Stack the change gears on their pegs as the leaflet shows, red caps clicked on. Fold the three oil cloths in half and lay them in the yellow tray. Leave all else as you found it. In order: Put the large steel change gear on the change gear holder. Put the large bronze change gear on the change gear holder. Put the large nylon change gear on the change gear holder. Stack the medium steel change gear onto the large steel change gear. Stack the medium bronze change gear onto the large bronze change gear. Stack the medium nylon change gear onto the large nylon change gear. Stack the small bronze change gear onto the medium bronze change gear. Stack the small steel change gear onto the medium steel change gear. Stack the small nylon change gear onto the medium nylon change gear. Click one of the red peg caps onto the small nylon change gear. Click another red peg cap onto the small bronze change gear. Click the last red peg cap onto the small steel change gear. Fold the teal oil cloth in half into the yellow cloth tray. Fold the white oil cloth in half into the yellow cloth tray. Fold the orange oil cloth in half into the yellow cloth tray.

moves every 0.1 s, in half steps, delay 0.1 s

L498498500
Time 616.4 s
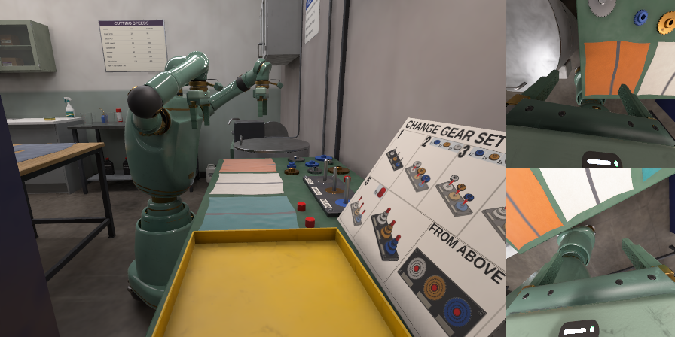C515 R447529511500600500480500402110e420505451 L507526591500600500480500402110e482485659

B501498500
R498498500 B503493500
B506486500
B509478500
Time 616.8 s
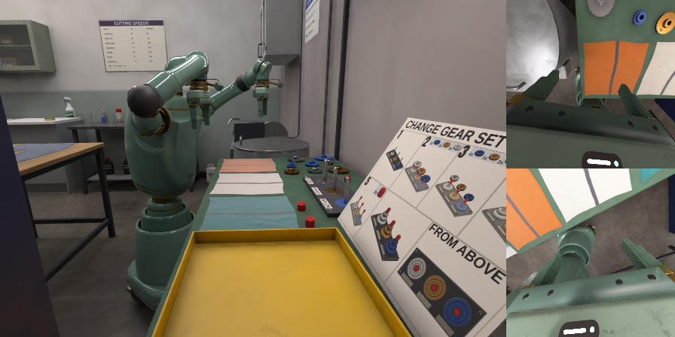C515 R448529508500600500481500402110e421505448 L508526589500600500480500402110e483485656

B513471500
L500500498 B515465500
B517460500
B520454500
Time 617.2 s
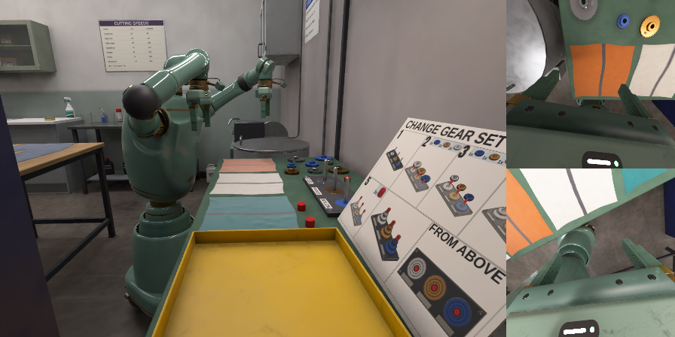C515 R451529493500600500480500402110e424505433 L511527573500600500480500402110e486485640

B521450500
B522447500
B524445500
B525444500
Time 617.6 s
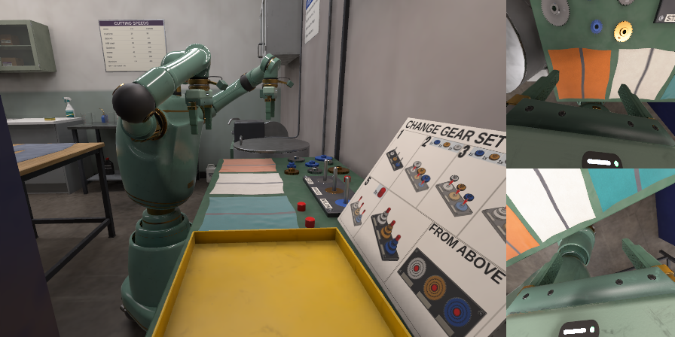C515 R456529469500600500481500402110e429505409 L516526549500600500480500402110e491485617

B524444500
B524444500
B523446500
B522449500
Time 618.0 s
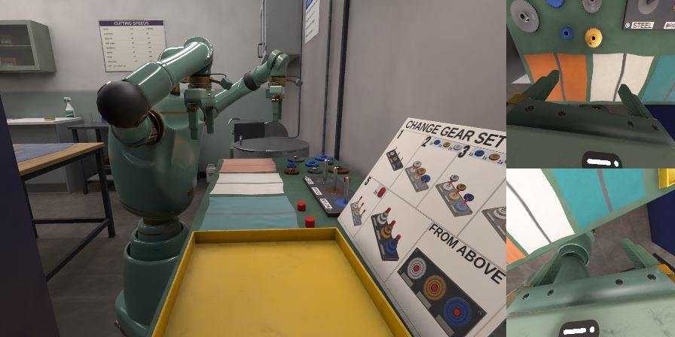C515 R462529444500600500480500402110e434505384 L521526524500600500480500402110e497485592

B520453500
B518459500
B516463500
B513470500
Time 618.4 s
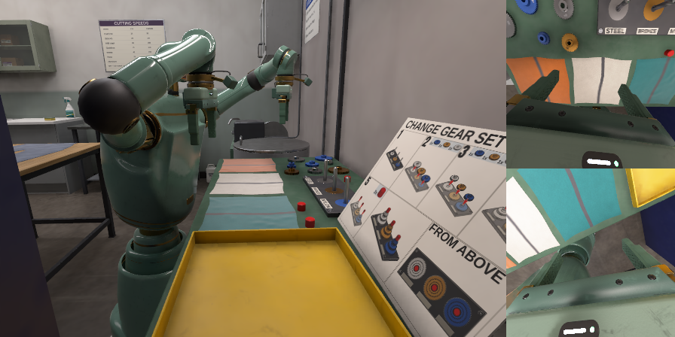C515 R466529424500600500480500402110e439505365 L526526505500600500480500402110e501485572

B510476500
B507483500
B504491500
B501498497
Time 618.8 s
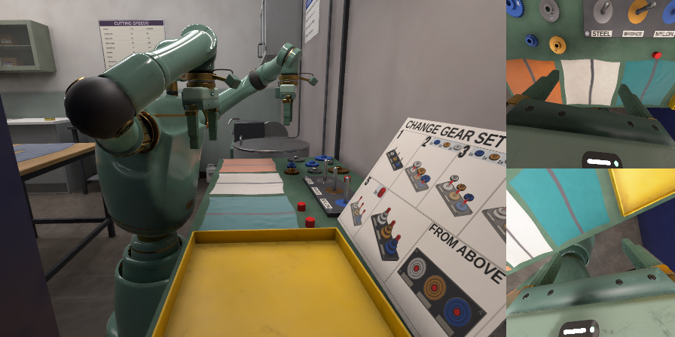C515 R468529416500600500481500402110e440505356 L527526496500600500480500402110e502485564

B500500489
B500500478
B500500466
B500501455
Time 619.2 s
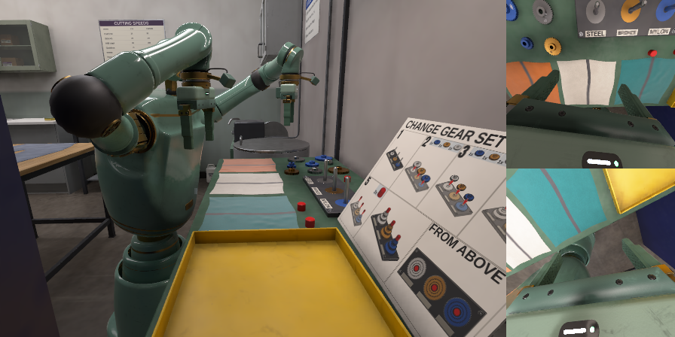C515 R463529412500600500475500403110e432505354 L527527489500600500474500403110e507485558

B500501445
B499500437
B499500430
B500500425
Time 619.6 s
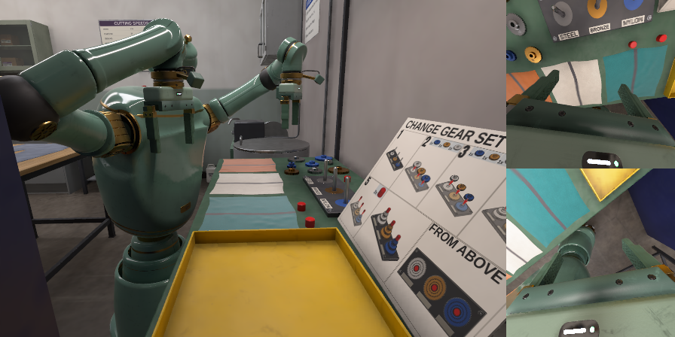C515 R447529402500600500457500409110e406505350 L525527466500600500457500410110e517485537

B500500421
B500500420
B500500422
B500500424
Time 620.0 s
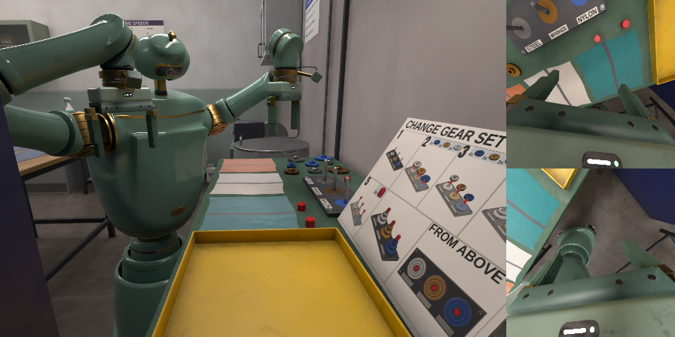C515 R425529393500600500438500422110e373505352 L515526437500600500437500422110e524485508

B500500429
B500500435
B500500444
B500500453
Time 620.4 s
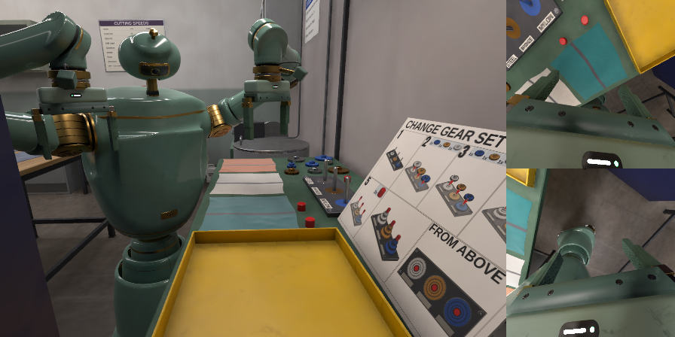C515 R405529390500600500424500435110e347505360 L502526416500600500423500436110e525485484

B500500464
B500500476
B500500488
hold
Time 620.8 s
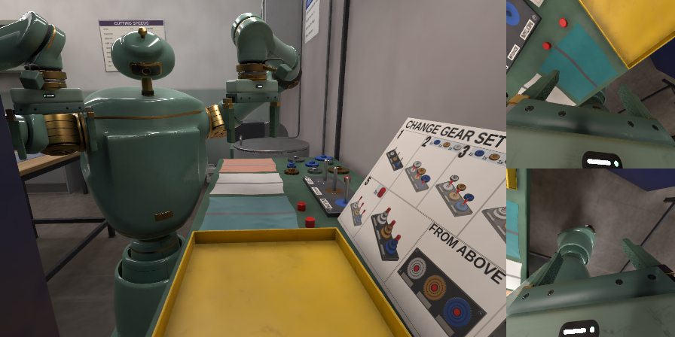C515 R397529390500600500419500441110e336505364 L496526408500600500419500442110e524485474

hold
hold
hold
hold
L504498502
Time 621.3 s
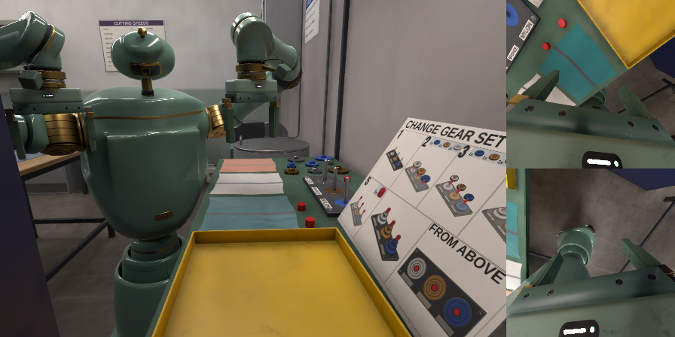C515 R397529390500600500419500441110e336505364 L496526408500600500419500442110e524485474

L512498505498498502500
L525496508497494506500
L537496513493492511500
L550496516491490511500
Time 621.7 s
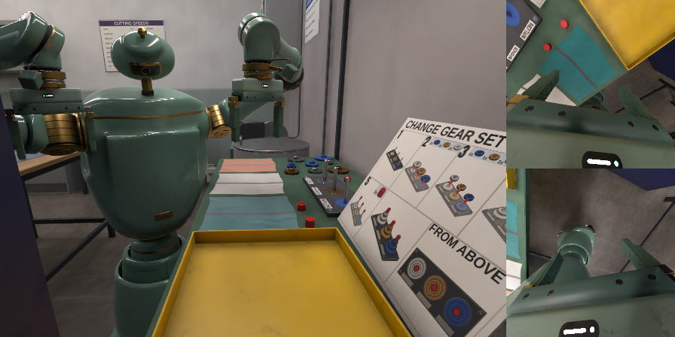C515 R397529390500600500419500441110e336505364 L501526409496600497421495439110e527487478

L560498523491486513500
L571498530489484515500e537538555
L584500539487482515500e540548569
L594504548485478515500e535546579
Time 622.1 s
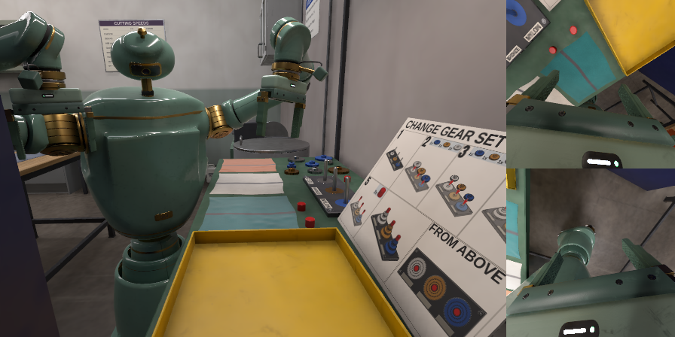C515 R397529389500600500419500441110e336505364 L516526415486598488430481432110e534495491

L599508560483474517500e530548590
L605514573483472517500e525558598
L610518589485470515500e515558605
L609526605485466511500e504558612
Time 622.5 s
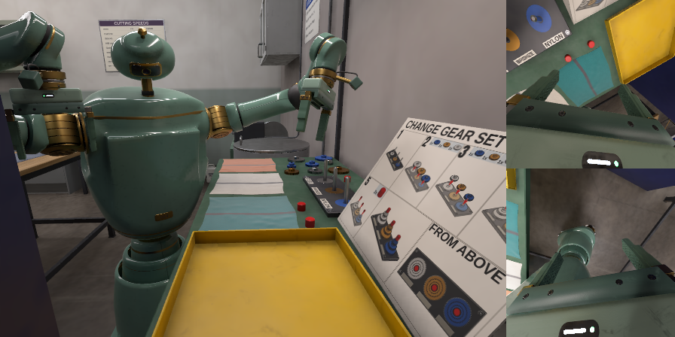C515 R398529390500600500419500441110e336505364 L539528430478593472448464422110e539507512

L605528619485464509500
L600532634487462509500
L593536649489460507500
L580540664492458505500
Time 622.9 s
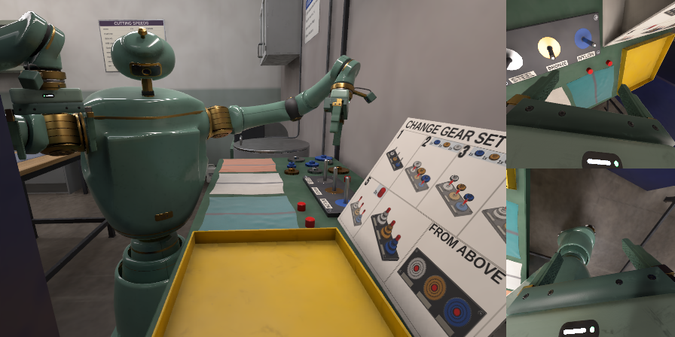C515 R398529390500600500419500441110e336505364 L561535458482588456474453416110e535518538

L568548681500454502500
Re500500502 L551558698510454501500e425530607
L535562716520452502500e414518600
L513552724526452502500e407502590
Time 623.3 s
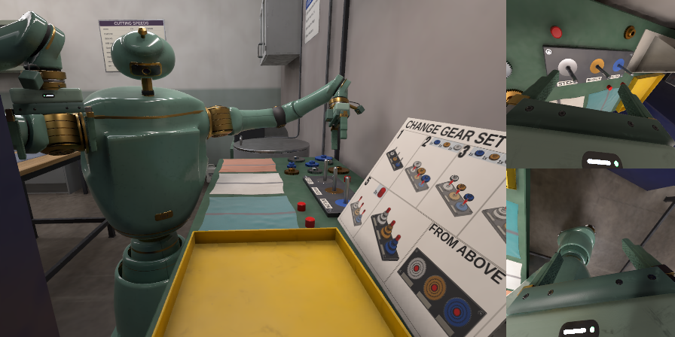C515 R397529390500600500419500441110e337505364 L573547500496590456505456410110e519526561

L491538720530454501500
L472520711532458501500
L457502696532462501500
L447488679532464501500
